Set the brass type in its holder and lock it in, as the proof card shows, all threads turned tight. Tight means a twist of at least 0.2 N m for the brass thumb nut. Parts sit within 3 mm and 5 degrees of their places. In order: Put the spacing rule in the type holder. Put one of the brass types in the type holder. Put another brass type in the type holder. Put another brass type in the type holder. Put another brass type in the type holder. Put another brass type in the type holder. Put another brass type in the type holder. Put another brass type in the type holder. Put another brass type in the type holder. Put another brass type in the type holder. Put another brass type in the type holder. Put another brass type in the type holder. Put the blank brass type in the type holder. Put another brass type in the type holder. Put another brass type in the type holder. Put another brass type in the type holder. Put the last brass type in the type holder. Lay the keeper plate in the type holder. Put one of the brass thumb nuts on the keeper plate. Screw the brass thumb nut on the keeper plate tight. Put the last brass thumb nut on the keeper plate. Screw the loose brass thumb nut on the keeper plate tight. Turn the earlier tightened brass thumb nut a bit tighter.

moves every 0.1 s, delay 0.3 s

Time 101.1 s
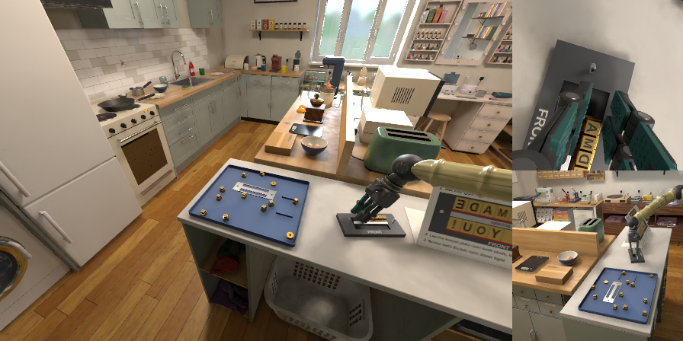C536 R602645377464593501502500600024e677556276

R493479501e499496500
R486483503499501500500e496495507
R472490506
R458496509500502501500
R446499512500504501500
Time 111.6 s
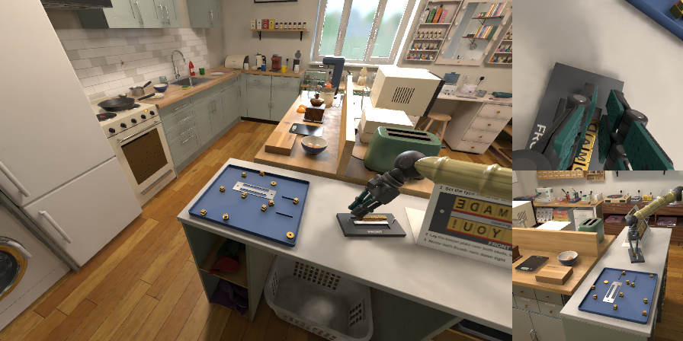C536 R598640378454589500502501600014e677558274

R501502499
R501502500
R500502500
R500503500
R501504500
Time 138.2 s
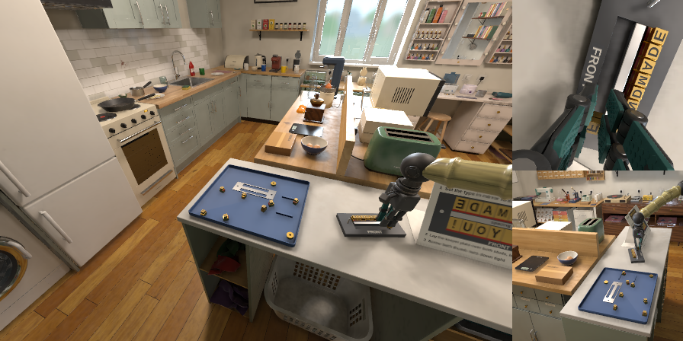C536 R619641367498600501502499600013e677548267

R500503503
R500502502
R500503502e501504501
R501505501
R501505501
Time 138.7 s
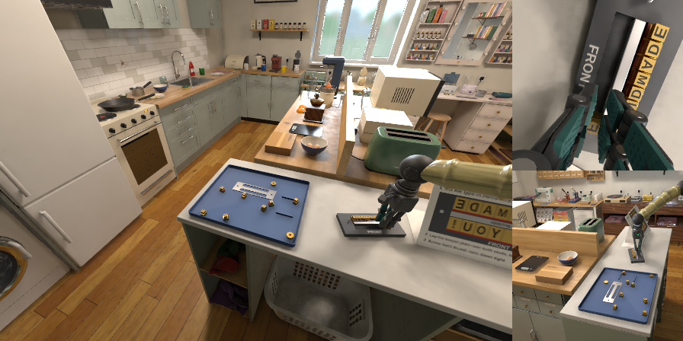C536 R620643369498600502502498600013e677547269

R501503500
R501503500
R501503500
hold
R501501500
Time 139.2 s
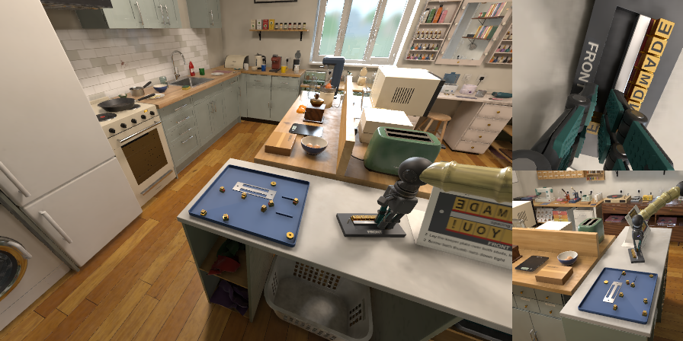C536 R620646369498600502502498600013e677549269

hold
hold
R500500500500500500500
hold
hold
hold
R499499500
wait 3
R500500500500500500510
hold
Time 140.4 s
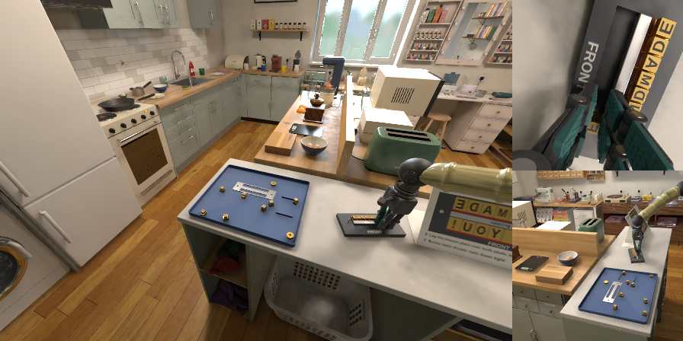C536 R620646369498600502502498600013e677549269

hold
hold
R499499499
R499497500
R500494500499500499500
R500487500
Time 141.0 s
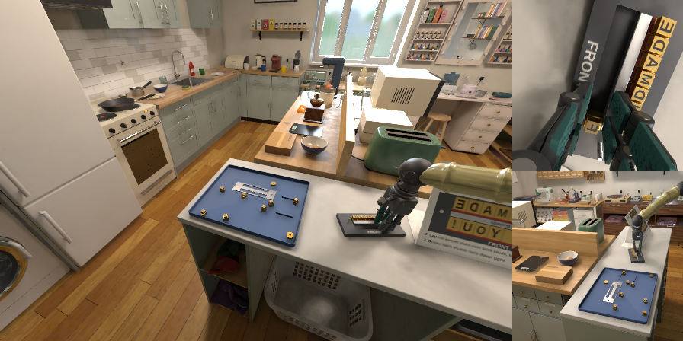C536 R620647369498600502502498600024e677549269

R498480500
R494479501500499500500
R487483504500498500500
R473490508499495500500e488484521
R460496511499493500500e482479532
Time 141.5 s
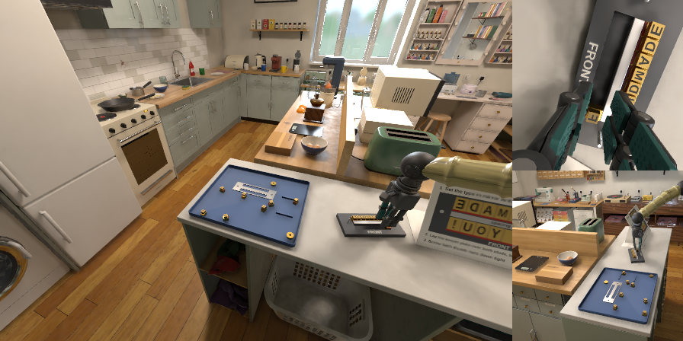C536 R620640369498600501501499600024e677547268

R449499515500491500500e474475542
R441499517500490500500e469475547
R437499518500489500500e465478550
R436500518501489500500e462481549
R436500518501489500500e460484548
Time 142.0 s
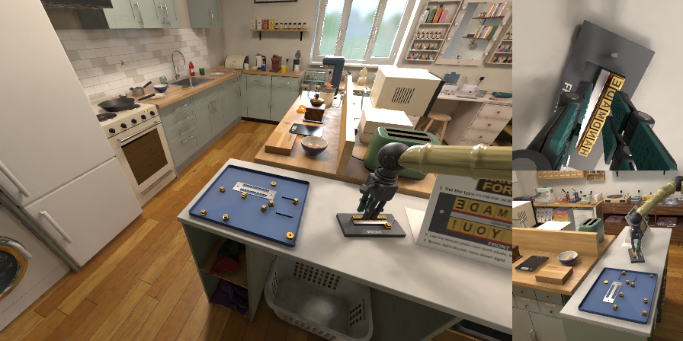C536 R601636375499600500489500599024e669537281

R436500518500489501500e458488546
R436499519500489501500e457491544
R436500519501488501500e456494542
R436500520501488501500e455496540
R436500519500489501500e454499538
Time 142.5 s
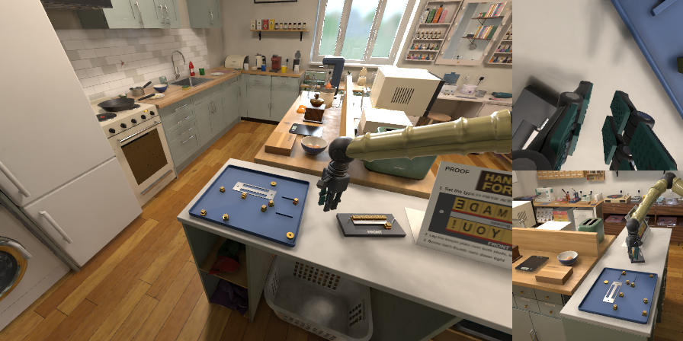C536 R567636385500600499469500595024e647527308

R437499519500489501500e453502535
R437499519501489501500e452503532
R437500519501489501500e451506531
R437500520501488501500e450507529
R437500520501488501500e450509527
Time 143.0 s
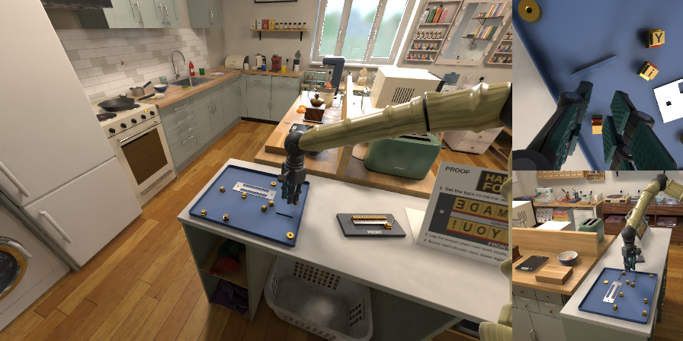C536 R533636395500600499449501586024e622525330

R437499520501489501500e449511525
R439499519501489501500e449513522
R441500519500489501500e450514519
R447500517500490501500e454514516
R453500515501492500500e459512512
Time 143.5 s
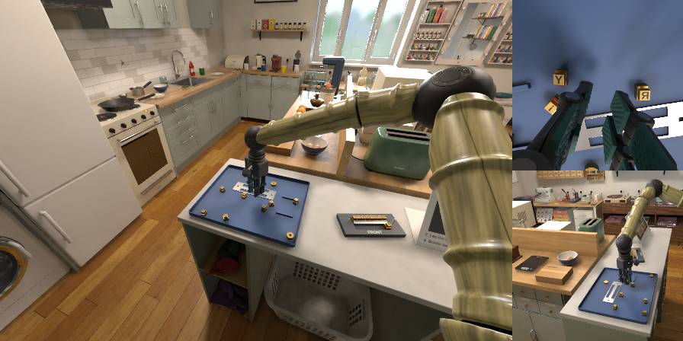C536 R499636406499600499432500574024e594530346

R460499513501493500500e465512509
R466499512501494501500e470511507
R472499510501495501500e476509505
R477500508501496500500
R480501506501496500500
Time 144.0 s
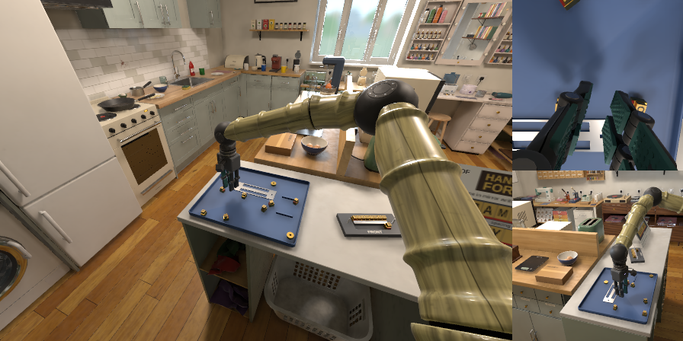C536 R473636414499600498421500562024e570537354

R484503505500497501500
R488507504500498501500
R492510503
R494508501501499500500
R496505501
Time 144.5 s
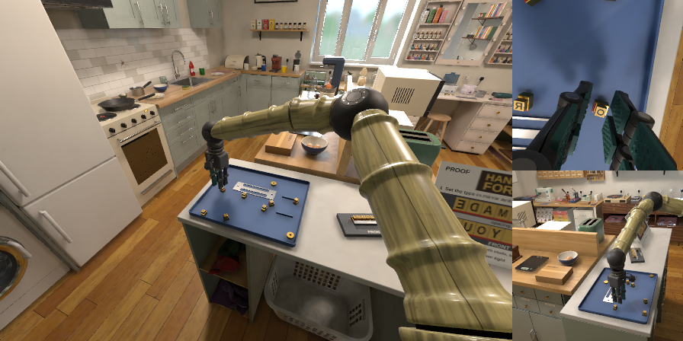C536 R462637418499600498417500556024e559541356

hold
hold
hold
hold
R500501499
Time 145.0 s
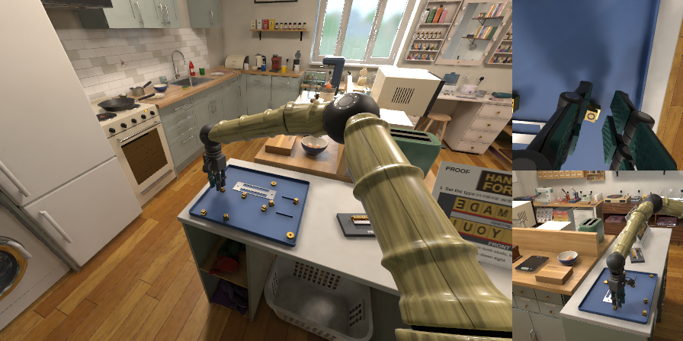C536 R460640419499600499416499555024e555544357

R501503500499500500500
R501508500
R501512500500501500500
R501514500e500509503
R501512500e500509503
R500508500e499506502
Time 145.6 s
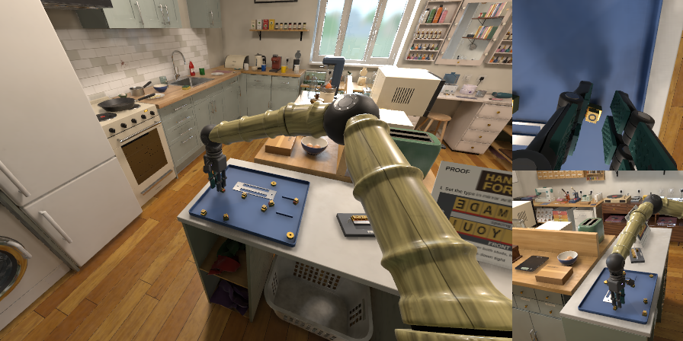C536 R460641419499600498416500555024e555545357

R500504500
hold
hold
R500500500500500500485
hold
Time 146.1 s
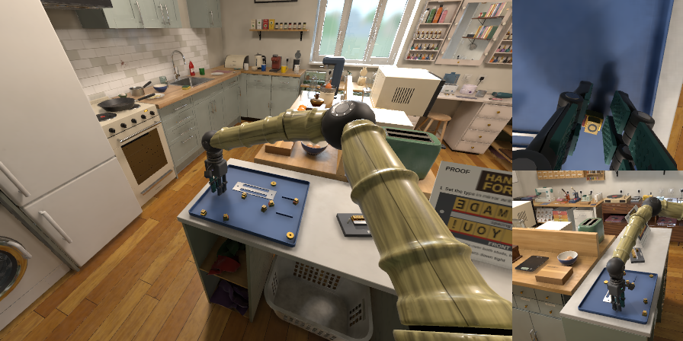C536 R461647419499600499417500556024e555548358

R499501499
hold
hold
R500501500500500500495
hold
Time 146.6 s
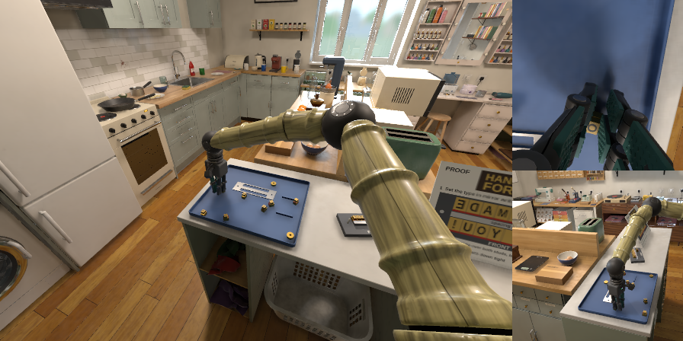C536 R461647419499600499417500556014e555548358

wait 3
R500498500
R500494500
R500486500
R500478499
R501473499
R504475498
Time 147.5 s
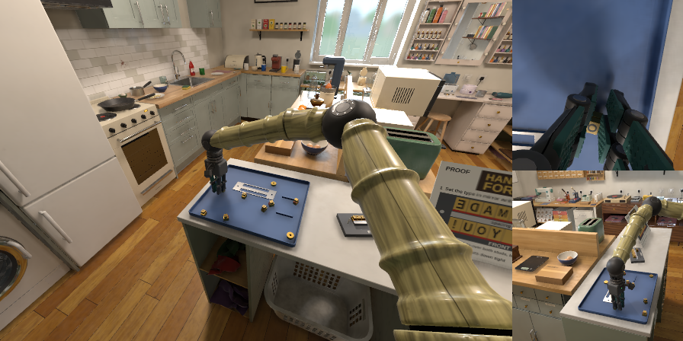C536 R461646419499600499417500556013e555547358

R512483496499502500500e515491497
R523491493499505500500e525491496
R538497488500507500500e537487494
R549498483500509500500e546483490
R557498480499511500500e552481486
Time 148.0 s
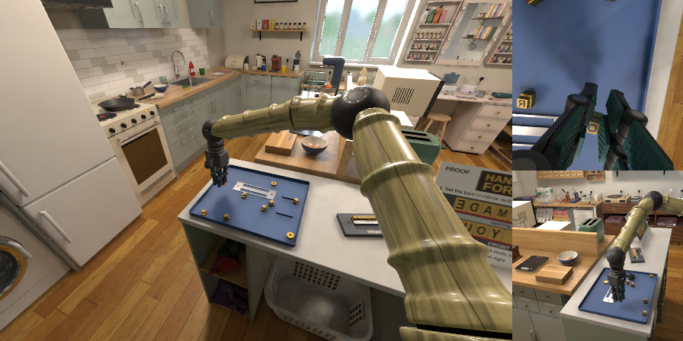C536 R464634418499600499418500557014e559540356

R561499479499511500500e554484484
R563499480499511499500e555485481
R563499479499512499500e554487478
R563500479499512499500e553488476
R563499479499512499500e553490473
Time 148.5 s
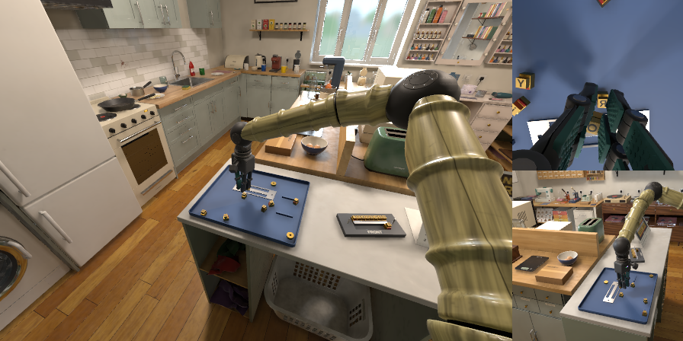C536 R493634408498600499430499571014e584532349

R562499480499512500500e551491471
R563500479499512499500e551494469
R563499479500512499500e550496467
R562499480500511499500e549498464
R563499480499511499500e548500462
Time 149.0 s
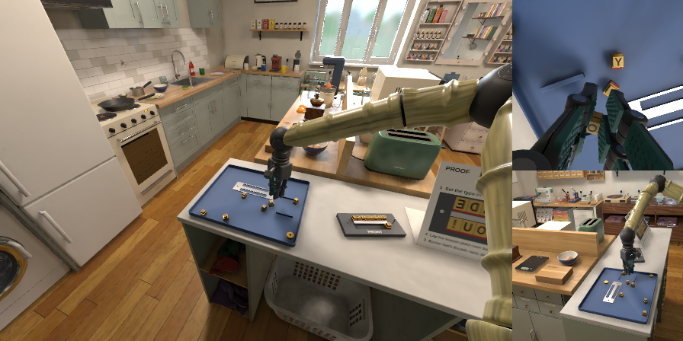C536 R526634396497600499448499585014e613526336

R564500480499512499500e547503460
R564500480499512499500e546505457
R563500480499512499500e545508455
R562499480500512499500e542511454
R560499481500511499500e539513454
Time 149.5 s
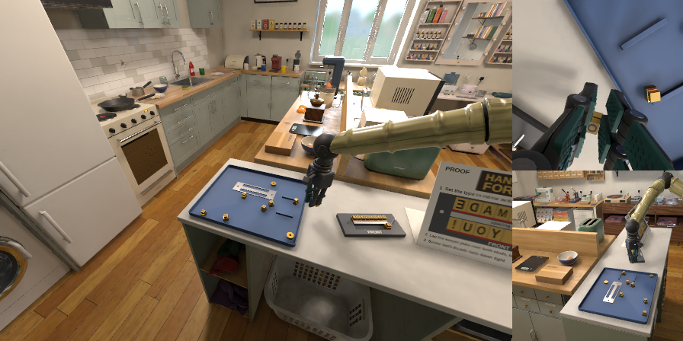C536 R560634385498600500467499594014e640526315

R555499483499510499500e533515458
R549499486499509499500e528515462
R542500488499508499500e523515467
R536499489500507499500e519513470
R531499490500505499500e516513474
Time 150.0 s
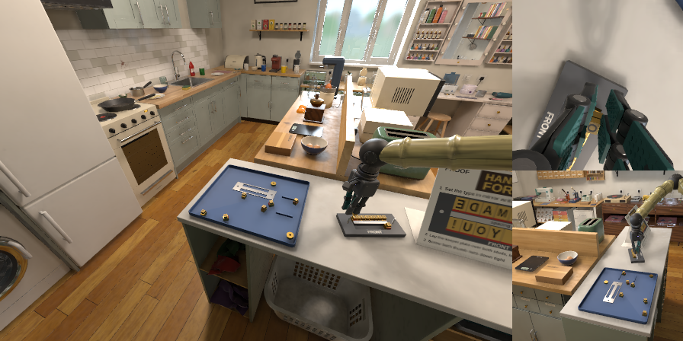C536 R592634375497600500487499599014e662532290

R526499492500504499500e512512480
R522502494499504499500e510511484
R517504496500504499500e507510489
R513509497e505508493
R509512497500502499500e503507497
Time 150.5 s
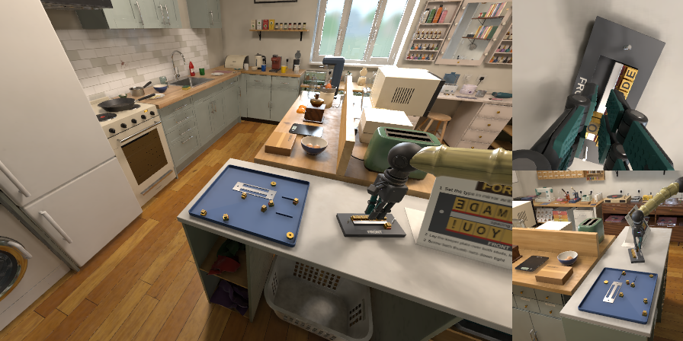C536 R609634369497600500497500600014e673541274

R505510498
R503506499
R501502499
hold
hold
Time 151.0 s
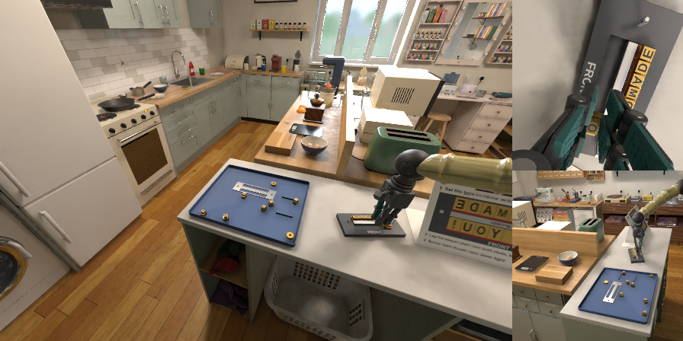C536 R615639368498600500502500600014e676545270

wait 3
R499499500
hold
R499499500
hold
hold
R499500500
R499502500
R500504501500501500500
R500504501
R500504500
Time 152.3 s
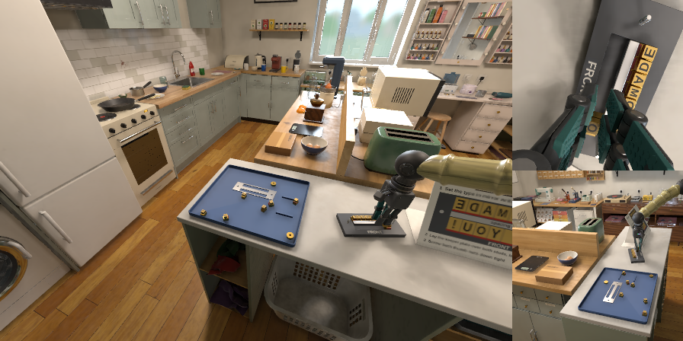C536 R615640368498600500501500600014e676545270

R500504500
R500504501
R501503502
R501503502
hold
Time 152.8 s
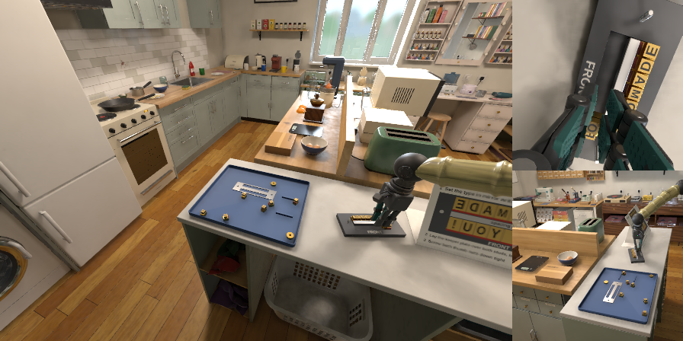C536 R615642368498600500502500600014e676546271

R501503500
R501505501
R501505500
R500503500
R500503500
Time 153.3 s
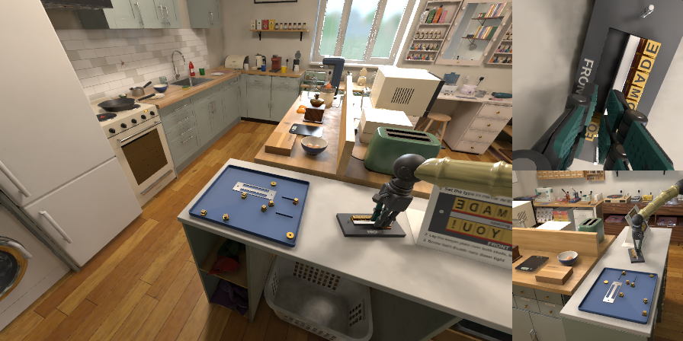C536 R616644369498600500502500600013e675546272

R500502500
R500501500
hold
hold
R499500500500500499510
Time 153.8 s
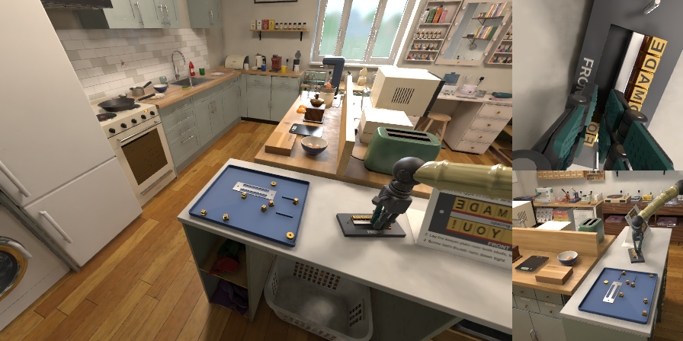C536 R616646369498600500502500600013e675546273

hold
hold
hold
hold
R500497500
R500494500
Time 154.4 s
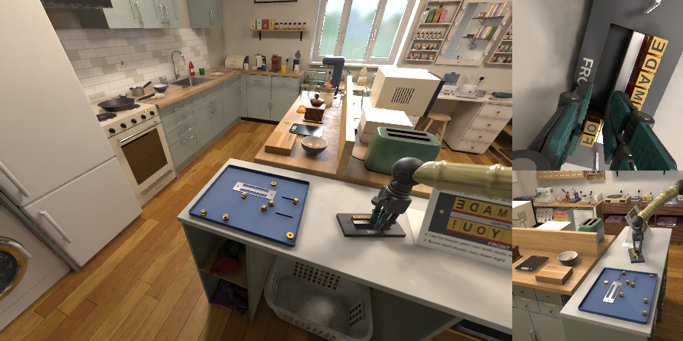C536 R616646369499600500502500600024e675546273

R499487500
R498480500e502499494
R495479502500503500500
R491483504500507501500
R481489509500514501500
R472495514500521500500
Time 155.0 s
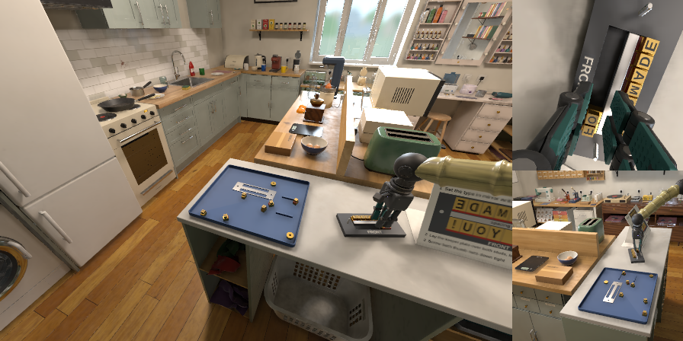C536 R616641369499600500502500600024e675545271

R463498518500528500500
R458499521500534501500e473476538
R456499522501537502500e471479538
R456500521501537501500e469479537
R456500521501537501500
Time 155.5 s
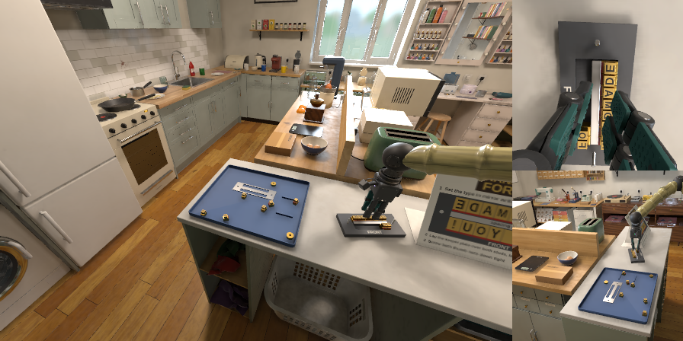C536 R605636375498600501533500594024e668536281

R456499520502538501500
R458499519502538501500e462478532
R459498518502537501500e461480530
R459499518503537500500e458480529
R458499517503538500500
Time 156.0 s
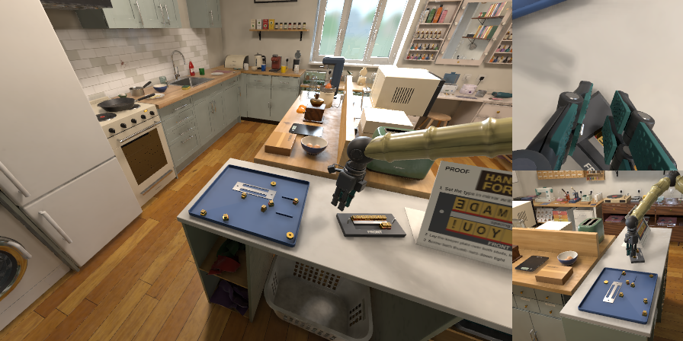C536 R581636386498600504586500551024e650523302

R458499515502538500500
R458498514502537500500e448480525
R458499512502537499500e447482523
R458499512503538499500e443483521
R458499511503537499500
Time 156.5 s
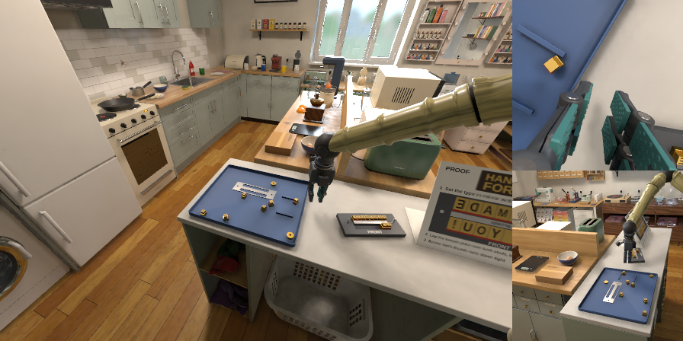C536 R559636396502600508599500483024e625511318

R457499510502537499500
R456499510502537498500e437491515
R455499510501536498500e439496513
R455499509501536498500e441498511
R456499508501535498500e444501510
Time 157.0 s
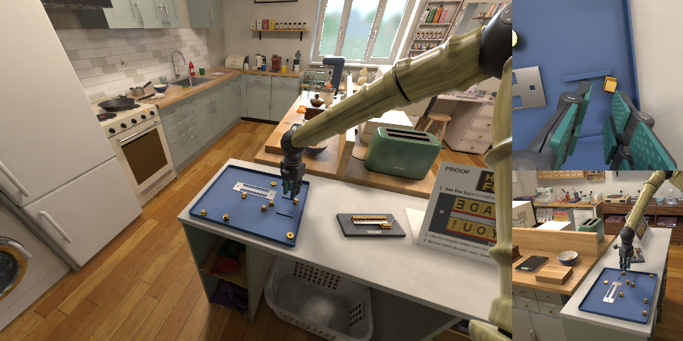C536 R536636402509599508564500423024e593502330

R459500507501531498500e451504508
R463500506501528498500e457506506
R469500506500524499500
R473499505500520499500
R477500504500517499500
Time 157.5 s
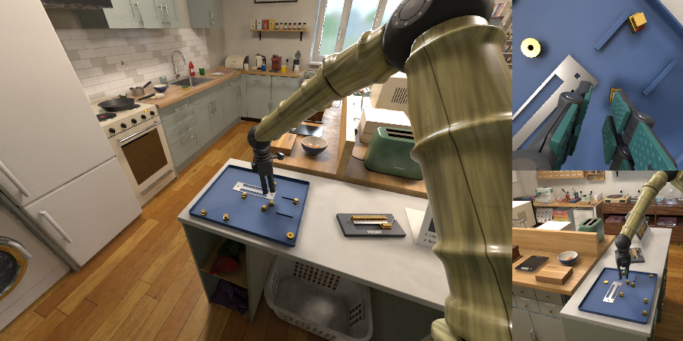C536 R512635407516599500503500400024e562502336

R479500503500515499500
R483501503500512500500
R487502503501509500500
R490507501500507500500e491507504
R492510501500506499500e494509505
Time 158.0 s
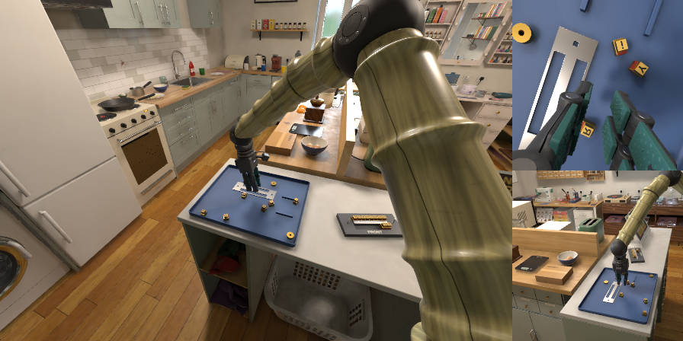C536 R498635410517598493466499406024e545506338

R495509501e496507504
R497505501500502500500e497504502
R499501500
hold
hold
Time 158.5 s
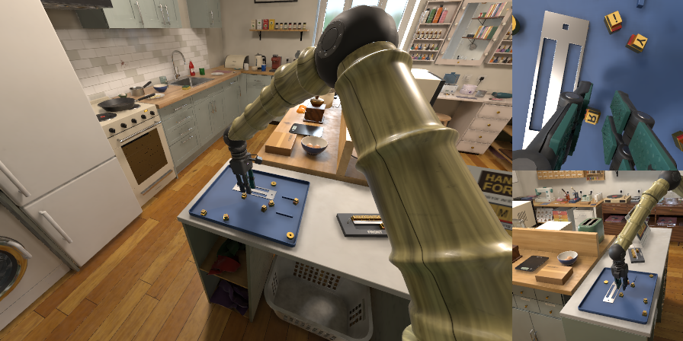C536 R492639411517598491455500411024e540510340

hold
hold
R500498500
R500496500
R500490500
R500483499
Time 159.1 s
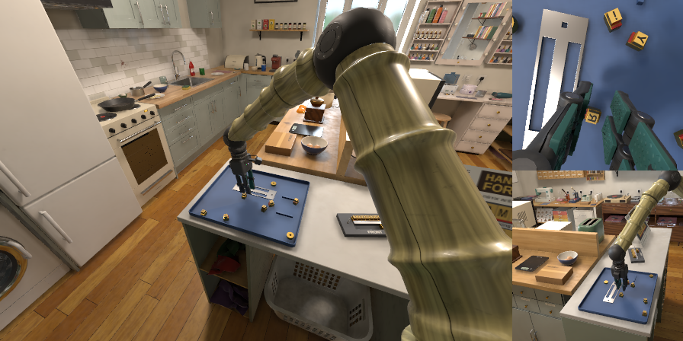C536 R492639411517598491454500411024e540510340

R499480500
R499482500
R500488500
R501493500
hold
